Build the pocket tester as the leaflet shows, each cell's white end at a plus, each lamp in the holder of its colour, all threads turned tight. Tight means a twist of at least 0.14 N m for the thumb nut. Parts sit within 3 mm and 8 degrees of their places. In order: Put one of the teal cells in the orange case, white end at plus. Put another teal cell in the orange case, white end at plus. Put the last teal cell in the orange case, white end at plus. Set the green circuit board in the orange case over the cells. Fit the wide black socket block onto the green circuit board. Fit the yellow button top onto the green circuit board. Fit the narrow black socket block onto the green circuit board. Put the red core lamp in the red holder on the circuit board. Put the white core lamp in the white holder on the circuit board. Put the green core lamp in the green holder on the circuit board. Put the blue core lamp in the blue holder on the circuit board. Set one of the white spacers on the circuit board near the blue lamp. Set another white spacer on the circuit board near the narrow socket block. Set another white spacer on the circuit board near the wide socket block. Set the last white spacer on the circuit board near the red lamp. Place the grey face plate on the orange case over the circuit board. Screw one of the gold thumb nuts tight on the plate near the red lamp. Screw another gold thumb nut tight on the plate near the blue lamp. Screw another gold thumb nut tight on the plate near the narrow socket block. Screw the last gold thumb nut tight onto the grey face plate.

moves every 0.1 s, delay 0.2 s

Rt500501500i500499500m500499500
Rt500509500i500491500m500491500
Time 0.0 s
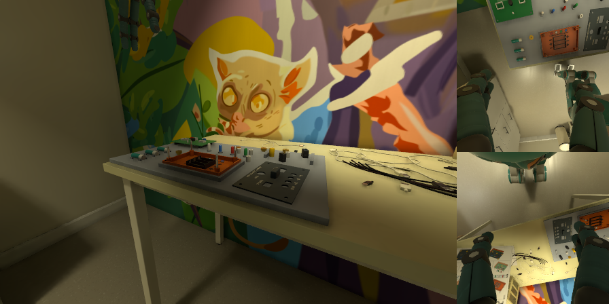C516 R532459271500600499427500568126t500425646i512574647m488574647e594424239 L450461359499600499574500432126t500575645i512426647m488426647e405420303 E543515

Rt500512500i500488500m500488500
Rt500511500i500489500m500489500
Rt500508499i500490499m500490499
Rt500506500i500489500m500489500
Rt500506500i500489500m500489500
Rt500506500i500488500m500488500
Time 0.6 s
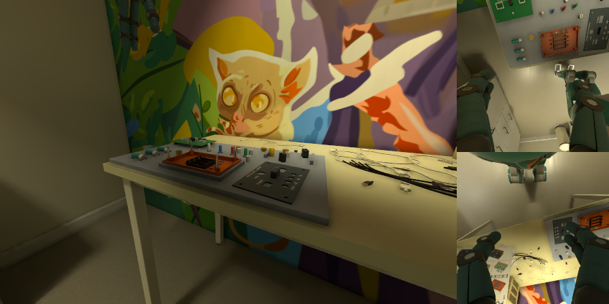C516 R532459271500600499427500568103t500439646i512559647m488559647e594424239 L450461359499600499574500432126t500575645i512426647m488426647e405420303 E543515

Rt500507500i500489500m500489500
Rt500508500i500489500m500489500
Rt500509500i500488500m500488500
Rt500509500i500488500m500488500
Rt500509500i500488500m500488500
